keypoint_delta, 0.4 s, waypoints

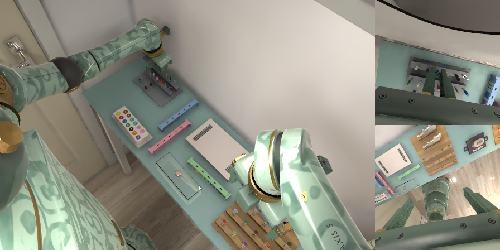R 127 565 156, 0 100 0, 48 0 -88, 110. L -86 877 745, 16 98 14, 68 -1 -74, 11. Base. Camera 932, 1 87 50, 100 -1 0

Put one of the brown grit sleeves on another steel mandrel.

R500499501500501500500501500 L500498501500500498500500498 B500500500
